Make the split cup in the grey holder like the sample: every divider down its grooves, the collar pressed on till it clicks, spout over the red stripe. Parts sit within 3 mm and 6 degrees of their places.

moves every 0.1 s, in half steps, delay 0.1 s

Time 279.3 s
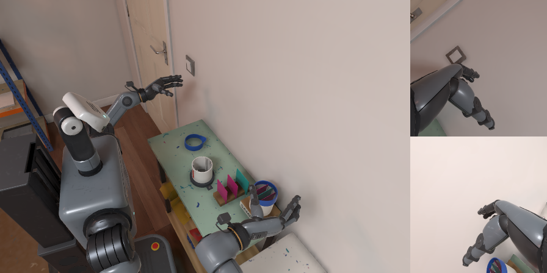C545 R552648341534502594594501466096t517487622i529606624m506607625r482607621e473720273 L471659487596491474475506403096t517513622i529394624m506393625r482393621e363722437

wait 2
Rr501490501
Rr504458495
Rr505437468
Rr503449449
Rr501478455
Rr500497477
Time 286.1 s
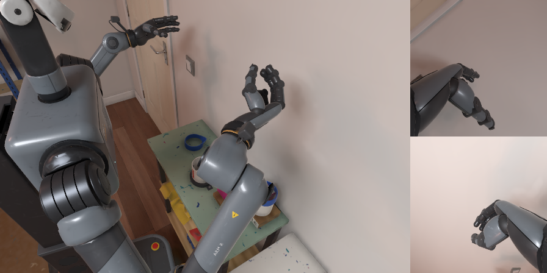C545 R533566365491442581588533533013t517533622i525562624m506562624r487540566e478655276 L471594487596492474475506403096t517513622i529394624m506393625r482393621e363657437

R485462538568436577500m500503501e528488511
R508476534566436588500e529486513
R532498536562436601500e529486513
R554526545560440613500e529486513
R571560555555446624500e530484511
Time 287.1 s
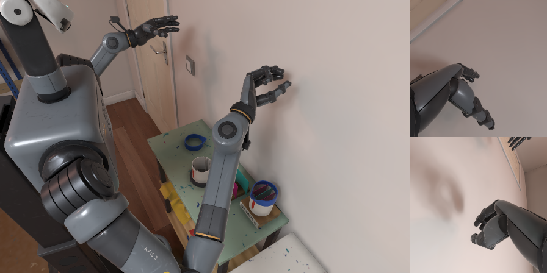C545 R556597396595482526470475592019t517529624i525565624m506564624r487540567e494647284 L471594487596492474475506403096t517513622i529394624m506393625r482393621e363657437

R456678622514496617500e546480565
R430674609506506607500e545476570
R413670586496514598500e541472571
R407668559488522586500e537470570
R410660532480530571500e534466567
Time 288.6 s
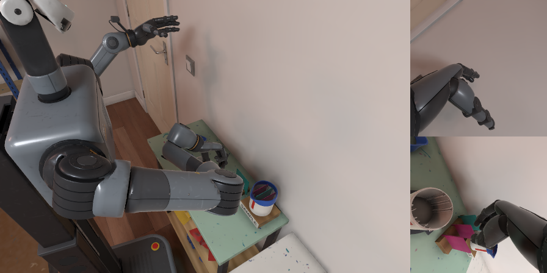C545 R516698405535583456578500562019t517529624i525565624m506565624r487540567e514626330 L471594487596492474475506403096t517513622i529394624m506393625r482393621e363657437

R509506475494512489500e501486517
R505504483495508493500e499492513
hold
R501500499499500499500
hold
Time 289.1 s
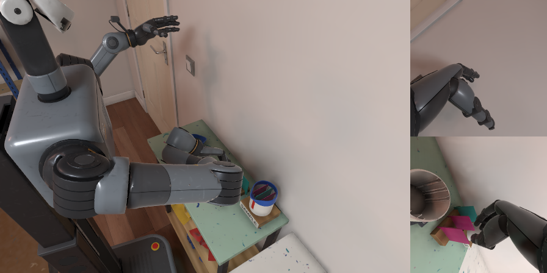C545 R518699400536578449583498556019t517529624i525565624m506565624r487540567e514622334 L471594487596491474475506403096t517513622i529394624m506393625r482393621e363657437

hold
R504518487500498500500
R510536474500494500500
R515546468500494500500
R514548469500494500500t500503500i500498500m500498500
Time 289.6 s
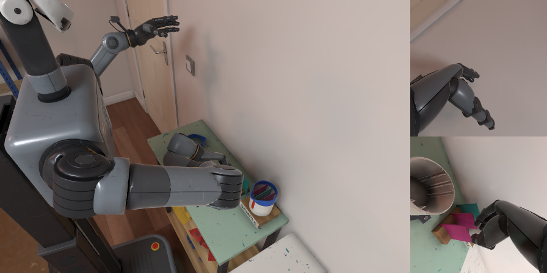C545 R520704397538578450581497558019t517529624i525565624m506565624r487540567e514624332 L471594487596491474475506403096t517513622i529394624m506393625r482393621e363657437

R510546480t500504499i500499500m500499500e498510493
R506538490t500508498i500497499m500497499r500500498
R503522497t500504500i500496500m500496500r500500499
R500510500r500500501 L499500501
R500504500t500501501i500497501m500496501r500500501
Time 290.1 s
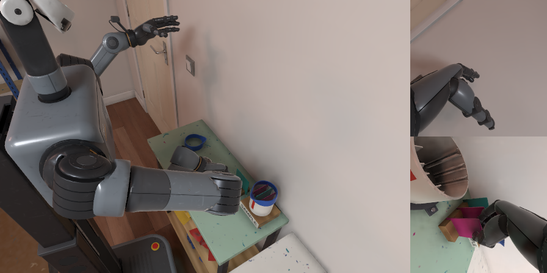C545 R522714393539578451580497560009t517535623i525561624m506561624r487540566e514627330 L471594487596492474475506403096t517513622i529394624m506393625r482393621e363657437

Rt500503500i500496500m500496500
Rt500504500i500495500m500495500
Rt500504500i499494500m500495500
Rt500504500i500495500m500495500
Rt500501499i500499499m500499499
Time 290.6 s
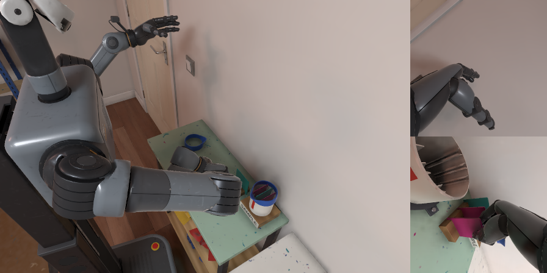C545 R522714393539578451580497560001t517538624i524555625m506554625r487540567e513627330 L471594487596492474475506403096t517513622i529394624m506393625r482393621e363657437

R500498500t500506497i500498498m500499498r500500498
R500482500t501510496i500497498m500497498r500500497
R500462500500498500500i500496498r500500497
R499456499500490500500m500496498r500500497
R499458499500482500500r500500497
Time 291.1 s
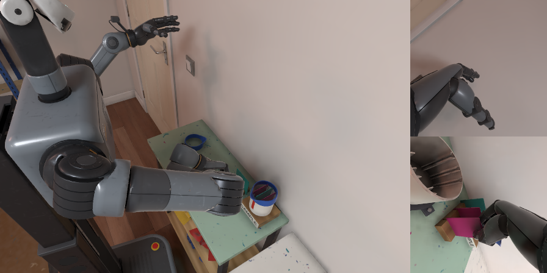C545 R522709393540578452579497561000t517539623i524555624m506554624r487540564e514625329 L471594487596492474475506403096t517513622i529394624m506393625r482393621e363657437

R497458497500472500500i500495499r500500497e518452476
R497456497500464500500r500500497e520442472
R496456496500462500500
R496456496499462501500r500501497
R498454496499462501500
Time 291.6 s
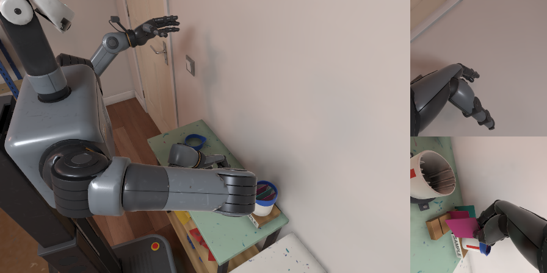C545 R521697393553578466558497582000t517539623i524555625m506554624r487540559e519612322 L471594487596491474475506403096t517513622i529394624m506393625r482393621e363657437

R497456497500462500500e506444463
R493462502500462500500r500501499e504446466
R489470506500462500500e503456470
R485478514500462500500e499466477
R481486518500462500500
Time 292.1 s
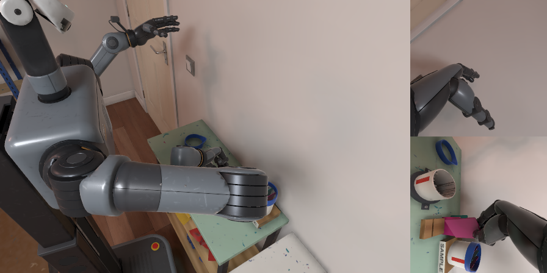C545 R520687394562578486525497597000t517539623i524555625m506554624r487542557e521598312 L471594487596491474475506403096t517513622i529394624m506393625r482393621e363657437

R477492523500462500500
R473498527499462501500
R472500529499462501500e500488500
R472500529501462501500e499492501
R473500530501462501500e500490503
